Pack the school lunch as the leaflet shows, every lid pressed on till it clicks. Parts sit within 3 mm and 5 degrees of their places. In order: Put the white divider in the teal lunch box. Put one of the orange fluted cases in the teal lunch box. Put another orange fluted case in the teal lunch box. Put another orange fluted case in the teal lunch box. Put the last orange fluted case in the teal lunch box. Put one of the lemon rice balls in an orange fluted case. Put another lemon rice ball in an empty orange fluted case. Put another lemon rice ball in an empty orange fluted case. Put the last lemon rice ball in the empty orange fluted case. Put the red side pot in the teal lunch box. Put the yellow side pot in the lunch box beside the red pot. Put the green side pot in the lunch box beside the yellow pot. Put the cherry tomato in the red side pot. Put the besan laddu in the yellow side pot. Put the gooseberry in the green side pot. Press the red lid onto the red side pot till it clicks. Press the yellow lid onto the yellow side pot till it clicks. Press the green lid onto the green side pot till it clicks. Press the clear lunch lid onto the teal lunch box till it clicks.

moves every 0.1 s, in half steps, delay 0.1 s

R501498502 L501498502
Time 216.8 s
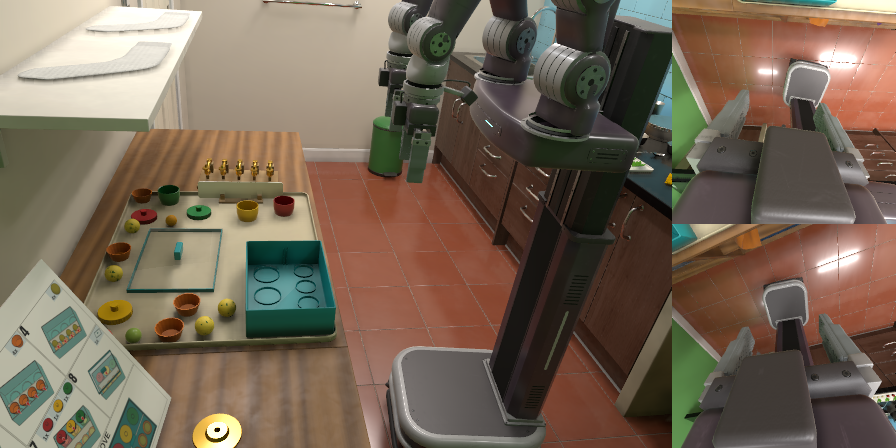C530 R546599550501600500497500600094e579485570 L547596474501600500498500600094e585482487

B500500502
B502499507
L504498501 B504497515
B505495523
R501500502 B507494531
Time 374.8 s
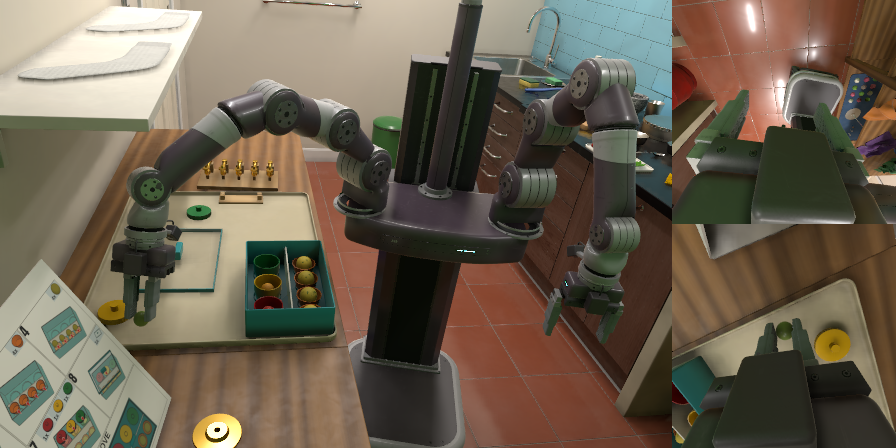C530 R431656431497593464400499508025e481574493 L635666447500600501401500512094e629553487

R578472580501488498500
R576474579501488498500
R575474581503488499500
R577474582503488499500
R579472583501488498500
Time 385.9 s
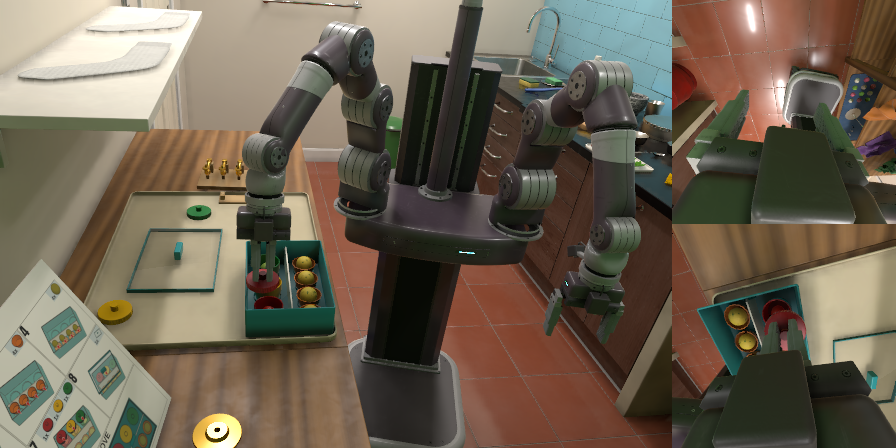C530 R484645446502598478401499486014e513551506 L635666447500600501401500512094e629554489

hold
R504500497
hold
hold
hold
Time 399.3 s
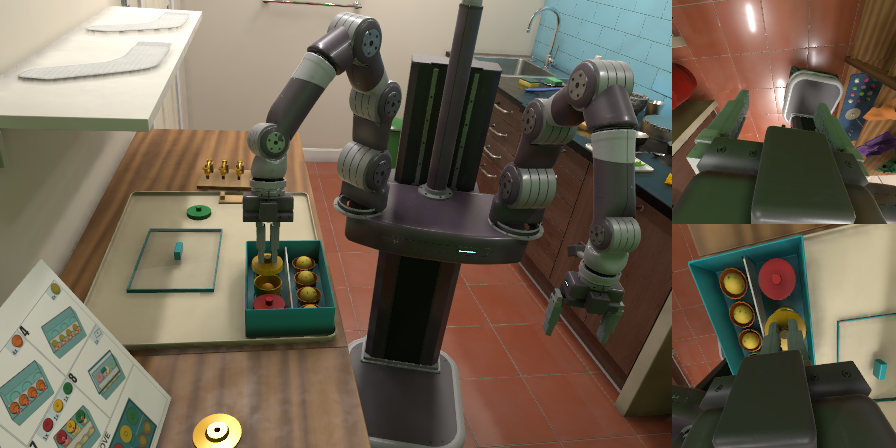C530 R482645463505596471401500484014e516547519 L635666448500600501401500512094e629554488

R503542499
R500532500
R501524503
R501522503
R501520503
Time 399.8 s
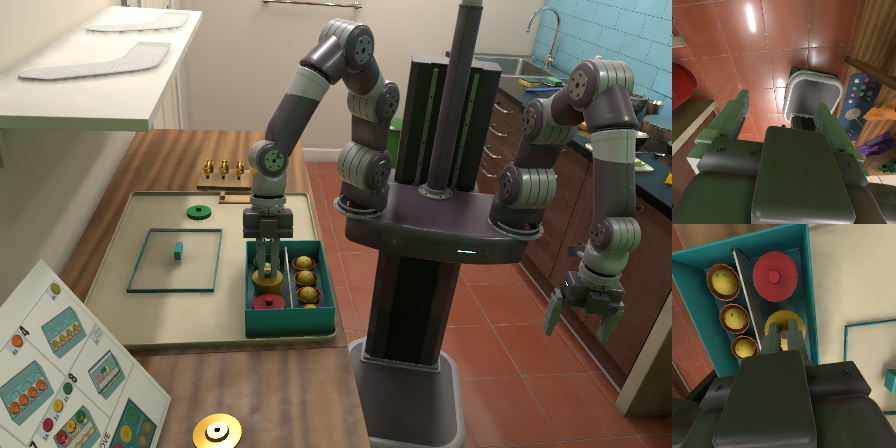C530 R482655463505596472401500484014e512550514 L635666448500600501401500512094e629554488

R499520502
R501524503
R501528503
hold
R499526502
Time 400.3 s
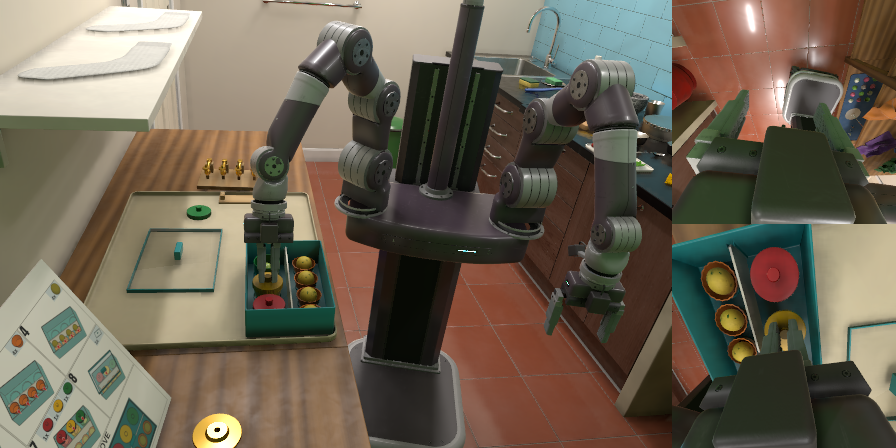C530 R482657462504595470401499484014e511551513 L636666448499600501401499512094e629553488

hold
hold
R502512501
R502498501
R499488502
R499482502
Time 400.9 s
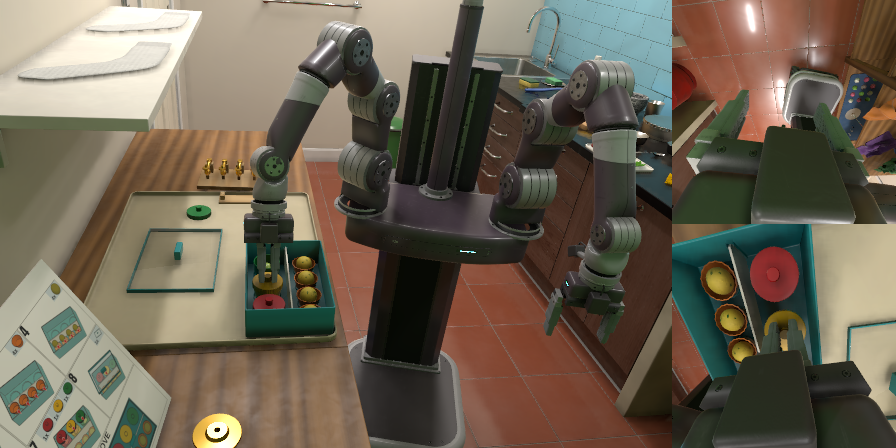C530 R482656463505596471401500484014e512551514 L635666447500600501401500512094e629554488

R501484503
hold
hold
hold
hold
R502504501
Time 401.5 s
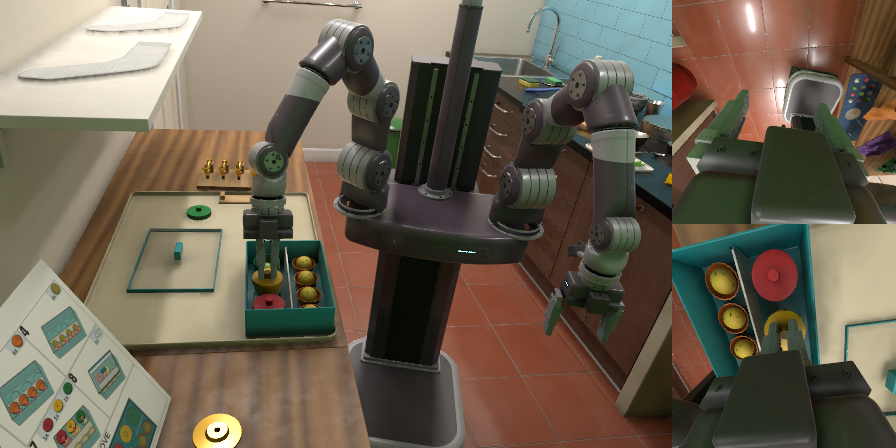C530 R482654463505596471401500484014e512550515 L635666448500600501401500512094e629553488

R502510501
R502512501
R499508502
hold
R501500503
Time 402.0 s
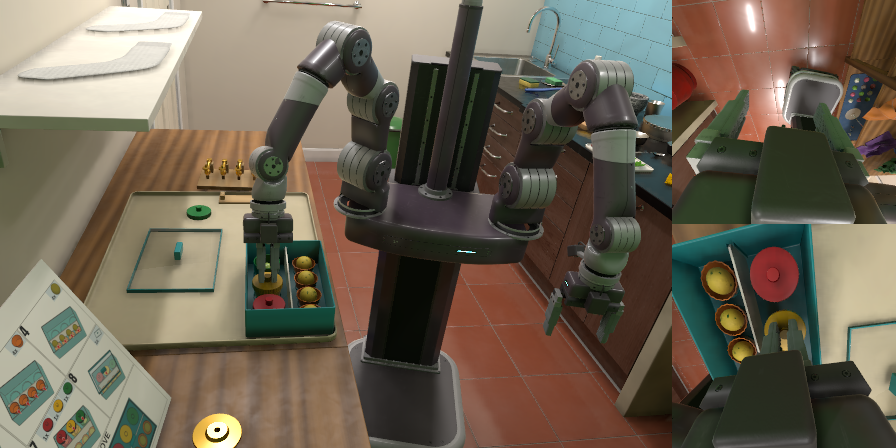C530 R482656463505596471401500484014e511551514 L635666448500600501401500512094e629553488

hold
hold
R502500501500500500510
hold
hold
